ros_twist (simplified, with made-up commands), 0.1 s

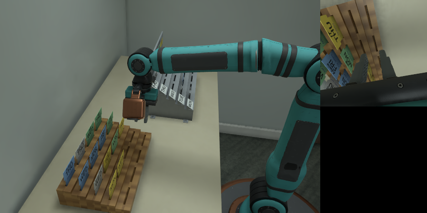R 595 -66 180, 0 12 -99, -100 6 1, 24. Base. Camera 473 739 812, 5 -82 -58, -99 -9 4

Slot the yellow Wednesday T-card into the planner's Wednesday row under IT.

twist: {linear: {x: 0.087, y: 0.217, z: -0.047}, angular: {x: 0.00, y: 0.00, z: 0.00}}
gripper: {position: 0.024}
cmd_vel: {linear: {x: 0.000, y: 0.000}, angular: {z: 0.00}}
